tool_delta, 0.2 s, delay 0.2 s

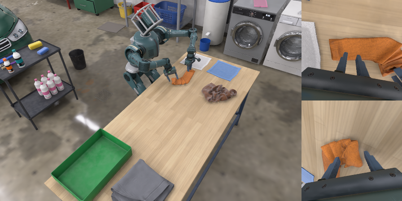R 155 1314 1640, 35 94 -2, -93 35 5, 69. L 314 1289 1747, 0 100 0, -66 0 -75, 24. Base. Camera 1350, -3 69 72, 100 4 0

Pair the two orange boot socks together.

R499502506502500500500 L501502506500500500500 B500500500
